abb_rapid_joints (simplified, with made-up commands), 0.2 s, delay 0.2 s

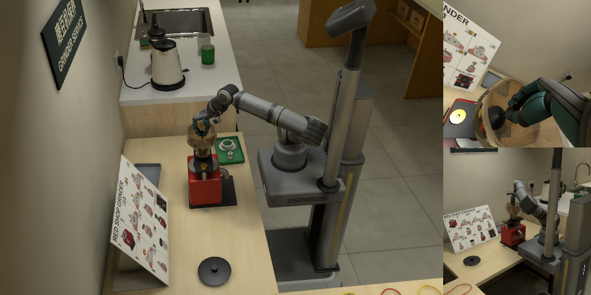R joints 82 -59 57 125 53 59 -10, 414 5 323, 0 0 -100, 87 -49 0, 8, tips 13 27 104, 20 47 106, 5 49 105. Torso joints 507. Base. Camera 433 1270 1252, -6 -78 -62, -100 8 -1
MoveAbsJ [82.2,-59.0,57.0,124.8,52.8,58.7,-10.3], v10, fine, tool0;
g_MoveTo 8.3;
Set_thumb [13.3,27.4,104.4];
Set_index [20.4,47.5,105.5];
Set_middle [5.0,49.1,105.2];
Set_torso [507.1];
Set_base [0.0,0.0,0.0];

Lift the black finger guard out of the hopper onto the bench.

MoveAbsJ [84.7,-56.4,51.5,115.1,47.9,67.1,-8.7], v200, fine, tool0;
g_MoveTo 0.0;
Set_thumb [13.3,35.4,102.4];
Set_index [19.2,42.0,103.7];
Set_middle [5.1,44.1,103.3];
Set_base [0.2,-0.1,0.0];
